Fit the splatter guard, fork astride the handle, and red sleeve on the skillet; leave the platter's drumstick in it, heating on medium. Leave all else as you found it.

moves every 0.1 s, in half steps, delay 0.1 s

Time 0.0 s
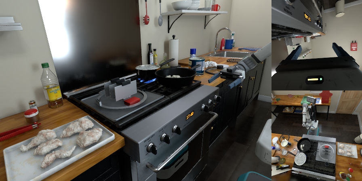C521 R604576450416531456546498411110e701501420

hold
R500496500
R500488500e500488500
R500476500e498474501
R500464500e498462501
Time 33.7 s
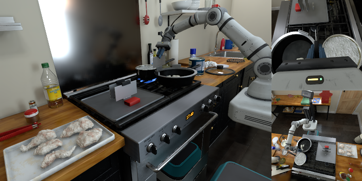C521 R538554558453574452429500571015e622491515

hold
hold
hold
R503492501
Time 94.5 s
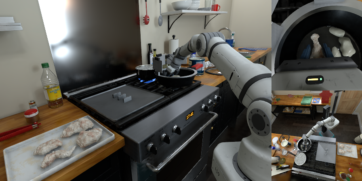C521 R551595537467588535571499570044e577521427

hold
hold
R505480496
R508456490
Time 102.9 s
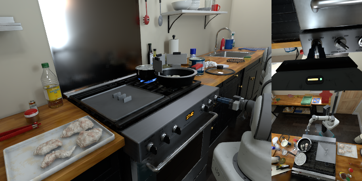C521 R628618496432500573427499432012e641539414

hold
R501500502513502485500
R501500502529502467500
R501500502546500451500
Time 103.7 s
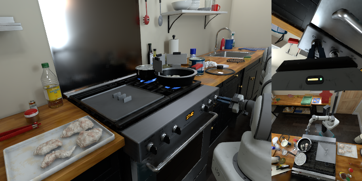C521 R628618496432500573440558444012e641539414

R501500502565502429500
R501498502565502429500
R501498502565502429500
R501498502565502431500
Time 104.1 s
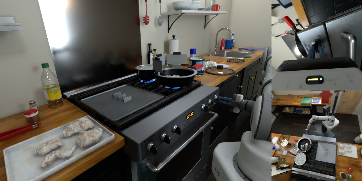C521 R628618496432500573488599489012e641539414

R501498502565502431500
R501498502565502431500
R501498502562502433500
R501498502551502444500
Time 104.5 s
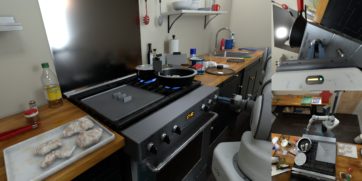C521 R628619496432500573537586535012e641539414

R501498502537502459500
R501498502521502478500
hold
hold
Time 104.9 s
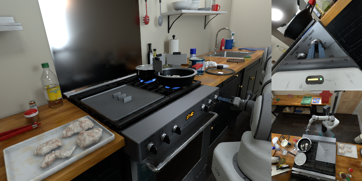C521 R628619496432500573556564552012e641539414

hold
hold
hold
R501498502500502500517
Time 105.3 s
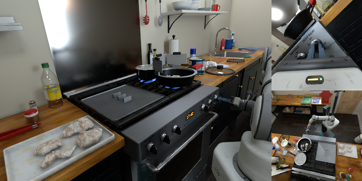C521 R628619496432500573556564552012e641539414

hold
hold
hold
R501500497
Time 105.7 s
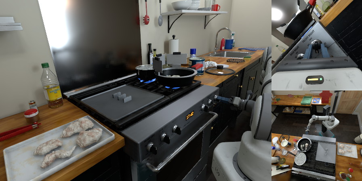C521 R629618496432500574557564552029e641539414

R506500493
R511498486
R521494478
R531484466
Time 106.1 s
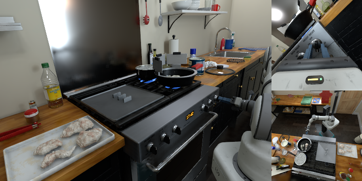C521 R630618494433500574557564552029e642538413

R538464459
R539444456500498500540
R537422459500498500540
R534410463500500500540
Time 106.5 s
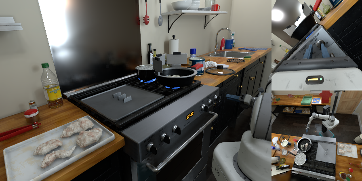C521 R638609486432500574556564552029e647531407

R528406470500500500540
R522416475500500500540
R513438485500500500540
R508460490500498500536
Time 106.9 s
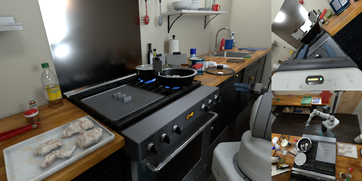C521 R644591480433500574557564552062e647515399

hold
R502494499
hold
hold
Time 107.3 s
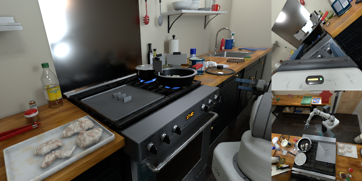C521 R645587479432500573556564552093e647512397

hold
hold
hold
hold
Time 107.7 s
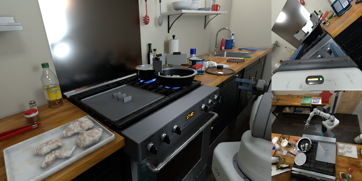C521 R645587479432500573556564552093e647512397

hold
hold
hold
hold
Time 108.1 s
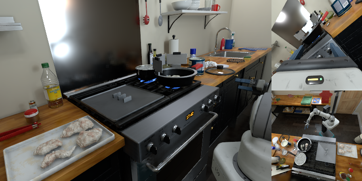C521 R645587479432500573556564552093e647512397

hold
hold
hold
hold
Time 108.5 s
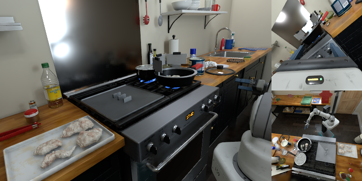C521 R645587479432500573556564552093e647512397

hold
hold
hold
hold
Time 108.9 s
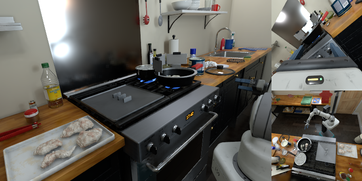C521 R645587479432500573556564552093e647512397

hold
hold
hold
hold
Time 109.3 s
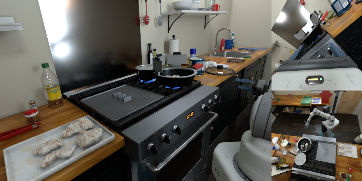C521 R645587479432500573556564552093e647512397

hold
hold
hold
hold
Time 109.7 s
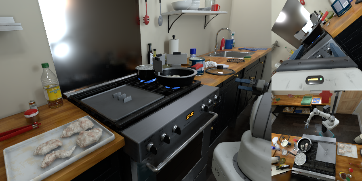C521 R645587479432500573556564552093e647512397

hold
hold
hold
hold
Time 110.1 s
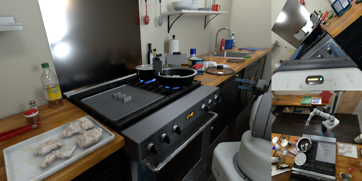C521 R645587479432500573556564552093e647512397

hold
hold
hold
hold
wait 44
done
